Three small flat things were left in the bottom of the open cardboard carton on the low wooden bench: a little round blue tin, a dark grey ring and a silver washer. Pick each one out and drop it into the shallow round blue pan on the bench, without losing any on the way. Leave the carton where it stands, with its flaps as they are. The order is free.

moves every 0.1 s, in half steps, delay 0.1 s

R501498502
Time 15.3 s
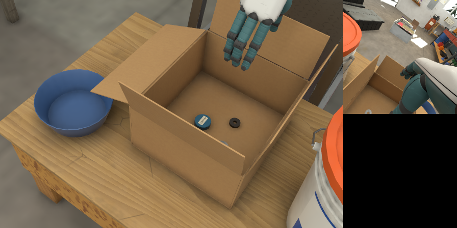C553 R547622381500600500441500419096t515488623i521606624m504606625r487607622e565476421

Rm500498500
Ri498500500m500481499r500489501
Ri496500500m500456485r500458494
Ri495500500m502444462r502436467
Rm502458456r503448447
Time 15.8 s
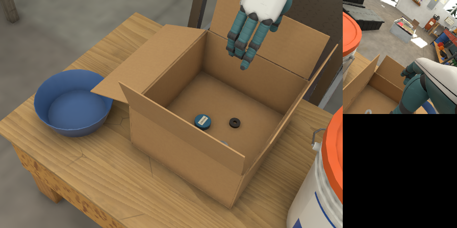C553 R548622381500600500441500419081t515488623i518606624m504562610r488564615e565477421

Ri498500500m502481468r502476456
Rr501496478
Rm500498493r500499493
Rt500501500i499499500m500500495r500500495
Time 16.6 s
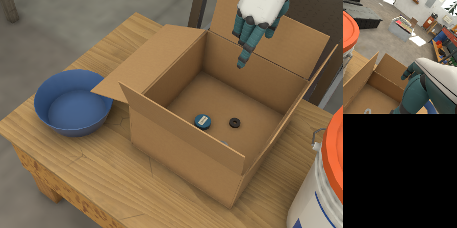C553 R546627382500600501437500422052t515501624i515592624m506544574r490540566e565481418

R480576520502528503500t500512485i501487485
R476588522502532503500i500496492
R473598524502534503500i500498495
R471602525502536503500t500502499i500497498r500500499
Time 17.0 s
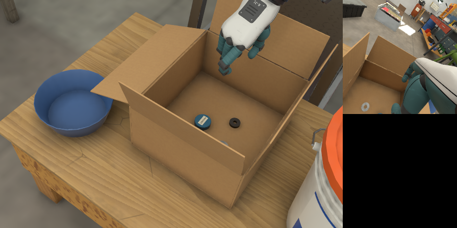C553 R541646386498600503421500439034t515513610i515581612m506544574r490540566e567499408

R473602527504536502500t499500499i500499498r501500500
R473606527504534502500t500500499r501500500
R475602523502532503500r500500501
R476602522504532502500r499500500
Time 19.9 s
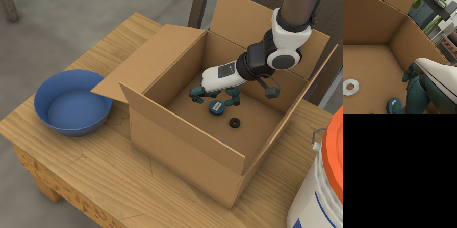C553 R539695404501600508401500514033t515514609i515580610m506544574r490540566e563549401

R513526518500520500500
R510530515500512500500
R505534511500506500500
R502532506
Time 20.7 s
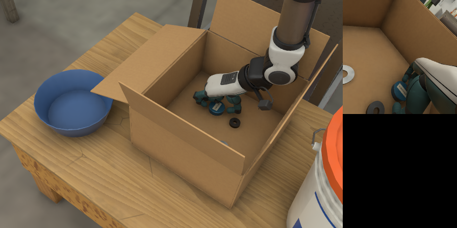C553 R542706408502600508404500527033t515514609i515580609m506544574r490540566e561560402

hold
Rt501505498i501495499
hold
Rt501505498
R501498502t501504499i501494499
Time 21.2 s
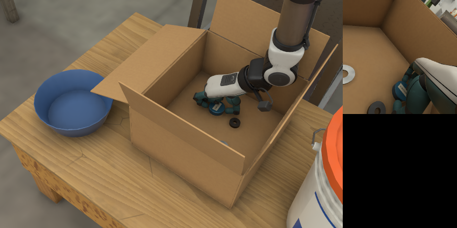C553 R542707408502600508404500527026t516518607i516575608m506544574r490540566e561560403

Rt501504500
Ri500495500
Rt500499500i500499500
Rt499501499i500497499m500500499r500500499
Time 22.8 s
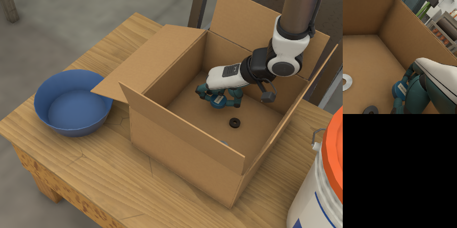C553 R542696407502600508404500527021t516522607i517571608m507544564r490541557e560549401

R500466497
R500482500m500501499r500501499
hold
hold
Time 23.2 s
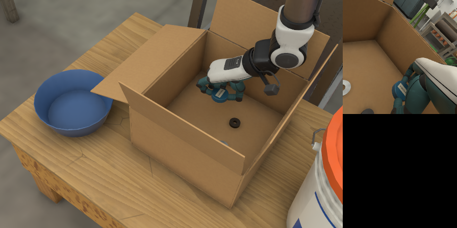C553 R542692407502600508404500527021t516522607i517571608m506545563r490543556e560545401

hold
R499482498500498500500
R496464498500496500500
R487448495503490500500
R475438493503482500500e506440501
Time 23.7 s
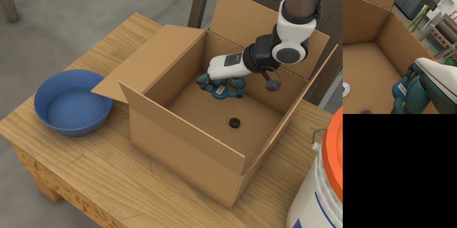C553 R541686406502600509403500524021t516522607i517571608m506545562r490543556e560539401

R464434491504474502500
R457436489506468501500
R449438490506464501500
R445444492506464501500
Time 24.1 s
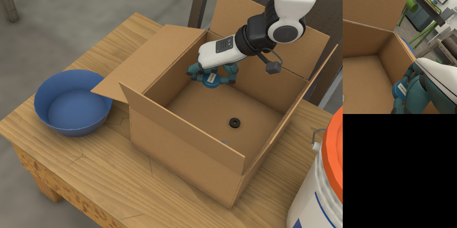C553 R531672404499599512400499501021t516522607i517571608m506545562r490543556e560526401

R444452493504464502500
R437456494505464504500
R433462496505462504500
R429470497504462502500
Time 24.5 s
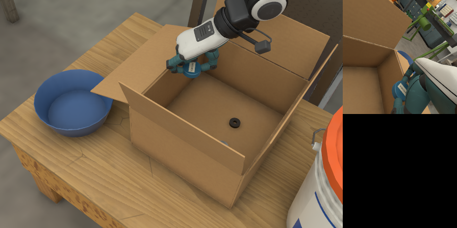C553 R518663403494599516403498474021t516522607i517571608m506545562r490543556e557518403

R430480501504464502500
R425484502504464502500
R424490503504464502500
R421496502504464502500
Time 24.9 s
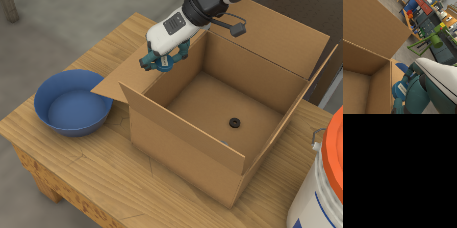C553 R502661403488598517414498449021t516522607i517571608m506545562r490543556e545516405

R419502504505462504500
R420506505504462502500
R420512505502464503500
R420516505502464503500
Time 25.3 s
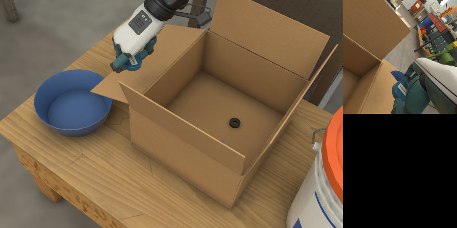C553 R484662404482597516431499428021t516522607i517571608m506545562r490543556e528518410

R420522505503464505500
R419524504503462505500
R424530503502464503500
R420536505501464504500
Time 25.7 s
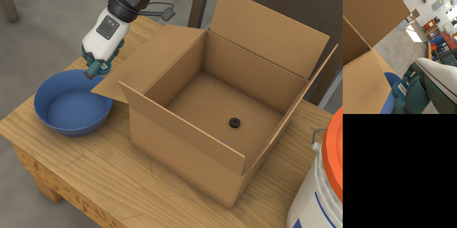C553 R467668404475596513453500412021t516522607i517571608m506545562r490543556e512525417

R422546504501464504500
R428554502501464504500
R434568500502466506500
R443578499501470504500
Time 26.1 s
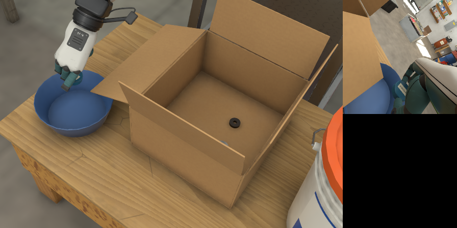C553 R451681405469595508477500403021t516522607i517571608m506545562r490543556e498540426

R460582499500478503500
R476576500500486503500
R489566498500492503500
R496550498
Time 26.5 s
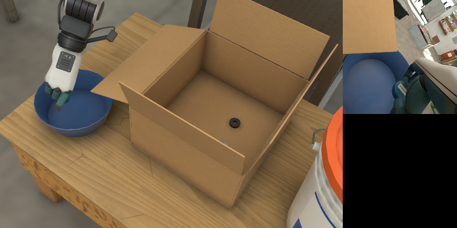C553 R444698404466594504489501401021t516522607i517571608m506545562r490543556e493558433

R500536500498498501500
R500524500
R500510500
hold
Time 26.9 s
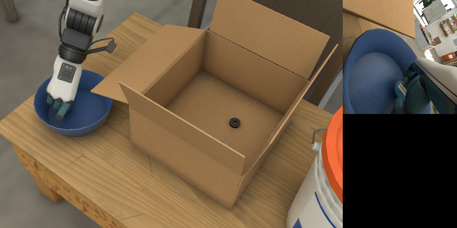C553 R444704404466594503490500400021t516522607i517571608m506545562r490543556e493564435

hold
Rt501504498i501494498
Rt500502500i500498500
Rt500499500i500501500
Rt499496500i500503500
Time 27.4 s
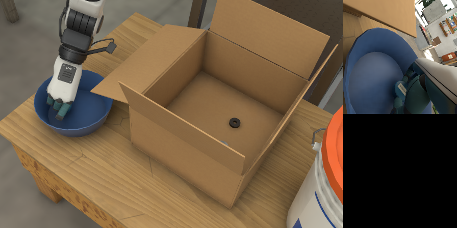C553 R444704404466594503490500400022t517521607i517571608m506545562r490543556e493565435

Rt498495500i499505499
Rt497493501i499507499m500499505r500498504
Rt500497500i500505499m500499506r500497506
Rt501499500i500502500m500500506r500498508
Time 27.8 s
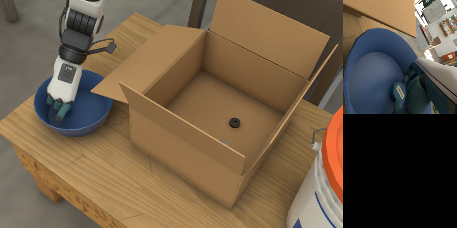C553 R444704404466594503490500400031t514515607i516578608m506544565r490542557e493564435

Rm500500506
Rm500500506r500500504
R501492502
R503478500r500500502
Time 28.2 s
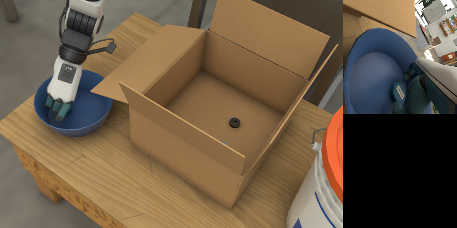C553 R444704404466594503490500400031t516515607i516578608m506544573r490540565e493564435

R502462499
R506444498
R512430499499502498500
R524414500499504496500
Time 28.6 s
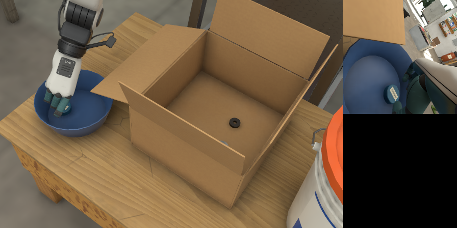C553 R445695404466594503490500400031t516515607i516578608m506544574r490540566e493553432

R540410501499504496500
R560414499498506494500
R575420498499508491500
R583432500499508491500
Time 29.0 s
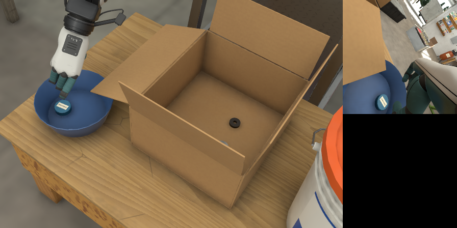C553 R455677404470595503486499401031t516515607i516578608m506544574r490540566e497533427

R590442499499508491500e544434471
R600450495499508491500
R600458492499508491500
R602464489497510490500
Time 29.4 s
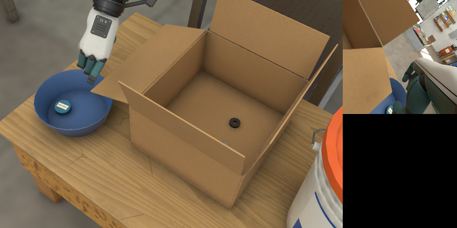C553 R475666403476597503480498402031t516515607i516578608m506544574r490540566e507521421

R601472487499510488500
R603484479499510488500
R605494472497510490500
R603504466499510491500
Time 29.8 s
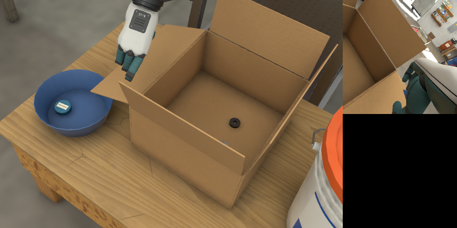C553 R497662399484599503472499404031t516515607i516578608m506544574r490540566e517516416

R598514465499510491500
R597526460497510490500
R591534459497510490500
R590542461497510492500
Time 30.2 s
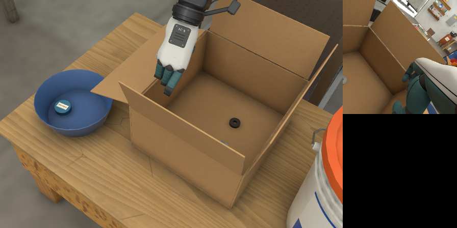C553 R517666391491600503465500406031t516515607i516578608m506544574r490540566e529521409

R587548460497508492500
R582554464497508492500
R573556468497508492500
R557554474497506495500
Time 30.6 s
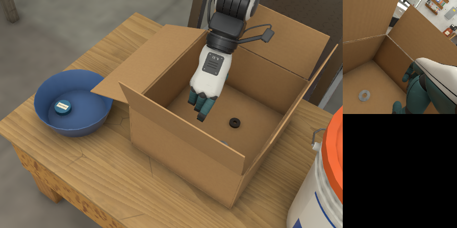C553 R535677383497600501459500409031t516515607i516578608m506544574r490540566e539533404

R539550482498504497500
R525544490
R512534496
R504516499
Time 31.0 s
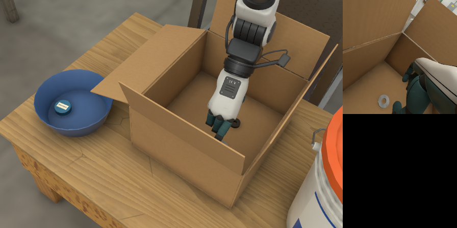C553 R543688379500600500457500410031t516515607i516578608m506544574r490540566e543543403

hold
hold
hold
R498514501t500502500i500498500
R498532501t500505499i500496499m500500498r500500498
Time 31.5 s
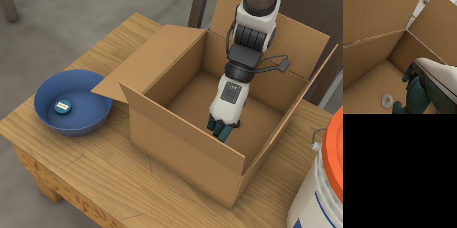C553 R543690379500600500457500410031t516515607i516578608m506544574r490540566e544544403

R498550501t500502500i500499500m500499500r500500499
R500558500m500500501r500500501
R501554502t500499500r500500501
R500540500
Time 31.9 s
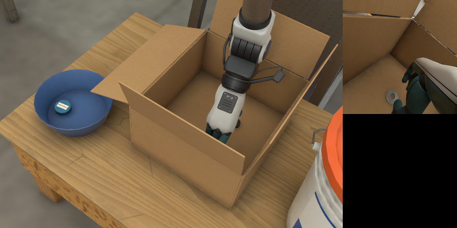C553 R543701379500600501457500410027t516518607i516577608m506543574r490540566e544556404

R500528500
R501520502
R500508500
hold
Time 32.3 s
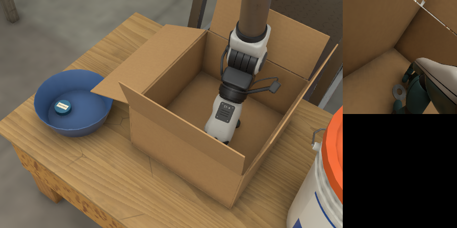C553 R543707379500600500457500410028t516518607i516577607m506544575r490540566e544561405

Ri500500501
hold
Rt501505500i500495501
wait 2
Ri501495500
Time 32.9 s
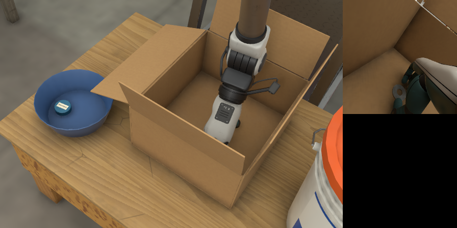C553 R542707379500600500457500410021t517522607i517573607m506544575r490540566e544561405

Rt500501500i500495500
Rt500501500
Rt500496500i501495501
hold
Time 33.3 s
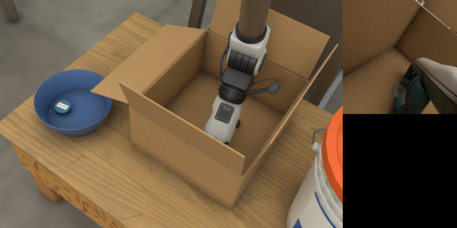C553 R542707379500600500457500410018t517523606i517568607m506544575r490540566e544561405

Ri501496500
Ri500495500
Ri500495500
Ri499500500
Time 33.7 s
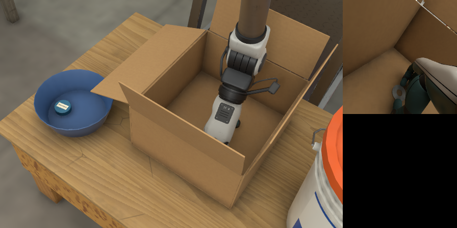C553 R542707379500600500457500410020t517519606i518563607m506544575r490540566e544561405

Rt500503499i500499499m500500499r500500499
Rt500505499i500498499m500500497r500500497
hold
R501492502m500500497r500500497
R501486502m500500497r500500497
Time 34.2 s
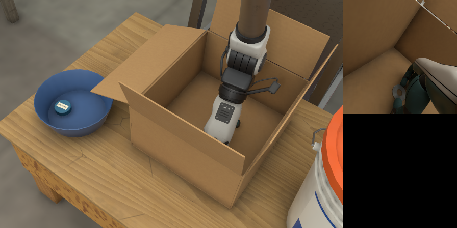C553 R543707379500600500457500410018t517521607i517565608m506544572r490540563e544560405

R501482502i501495498m500500497
R500478500t499501499m500500497r500500497
R500472500
R501468502m500500497r500501498
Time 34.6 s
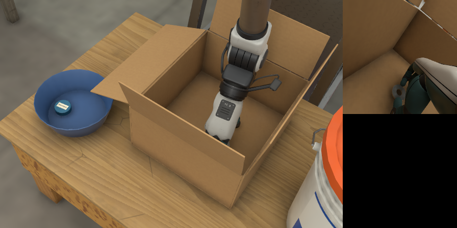C553 R543703379500600500457500410018t517521607i517565608m506544568r490540560e544556404

R500458500
R500454500
R500458500m500501498r500501499
R501470502
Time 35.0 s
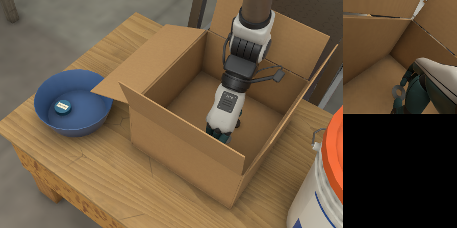C553 R543695379500600500457500410018t517521607i518565608m506544566r490541558e544548403

R501482502
hold
hold
hold
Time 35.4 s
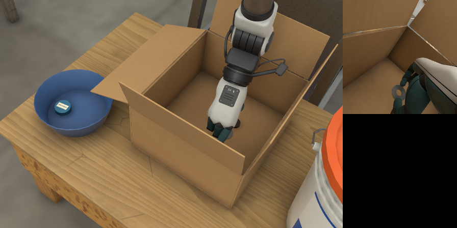C553 R543693379500600500457500410019t517521607i518565608m506545564r490542558e544546403

R498480501
R492464503
R480448510499500498500
R464440518
R444432525498502497500
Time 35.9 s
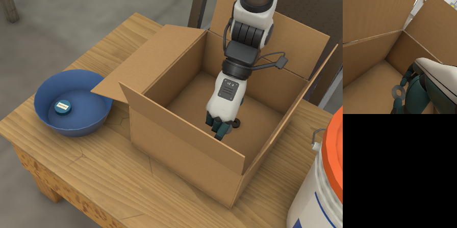C553 R540685381500600500457500410019t517521607i518565608m506545564r490542558e539537404

R430430533498502497500
R419434538497502495500
R416440538498500494500
R410446539498500494500
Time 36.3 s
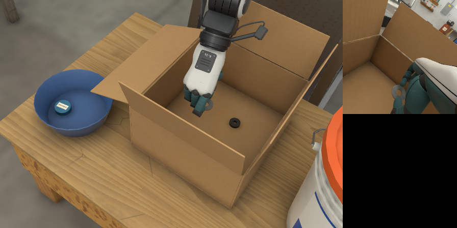C553 R524671388503600498456499410019t517521607i518565608m506545564r490542558e523524411

R407452539498500497500
R400462539497502495500
R399474538
R397488534498500494500
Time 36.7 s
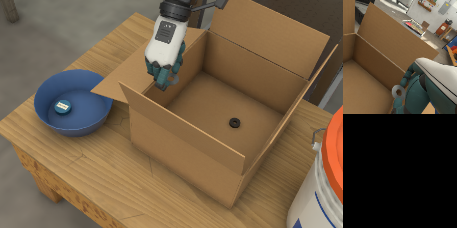C553 R504662396506600496455499411019t517521607i518565608m506545564r490542558e505516424

R393498529497500495500
R395510525497500495500
R396520520498500494500
R395532518498500494500
